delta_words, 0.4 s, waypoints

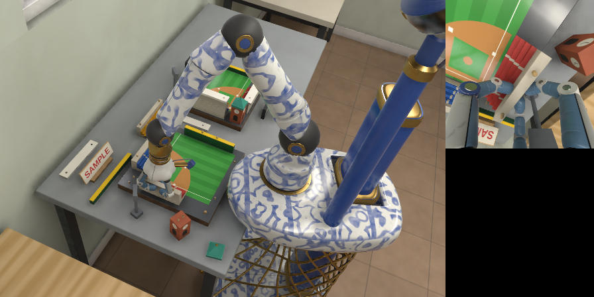R -75 1038 739, -1 100 -1, -37 -1 -93, 19, tips 0 -20 132, 14 9 131, -14 8 131. Base. Camera 1934, 9 74 66, 99 -12 0

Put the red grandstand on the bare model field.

R down 10 near 1 tipaway 0 close 15t500506496i499495498m501495498 B500500500
